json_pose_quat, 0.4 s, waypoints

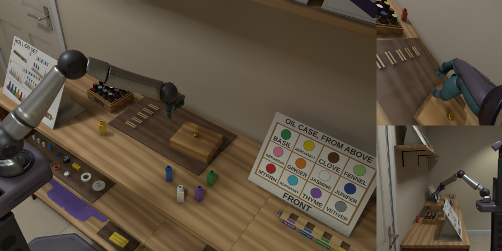R 659 -240 139, 6 4 -100, 90 44 7, 38, tips 15 20 125, 24 73 125, 6 73 125, -10 40 66, -21 39 60. Base. Camera -330 -1042 1207, 60 43 -67, 59 -80 2
{"arm": {"position": [0.659, -0.240, 0.139], "rotation": [0.013, 0.528, 0.848, 0.032], "gripper": 0.038, "thumb": [0.015, 0.020, 0.125], "index": [0.024, 0.073, 0.125], "middle": [0.006, 0.073, 0.125], "ring": [-0.010, 0.040, 0.066], "little": [-0.021, 0.039, 0.060]}, "base": [0.000, 0.000, 0.000]}

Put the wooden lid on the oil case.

{"arm": {"position": [0.669, -0.365, 0.132], "rotation": [0.001, 0.564, 0.826, 0.004], "thumb": [0.014, 0.020, 0.125], "middle": [0.007, 0.073, 0.125]}}
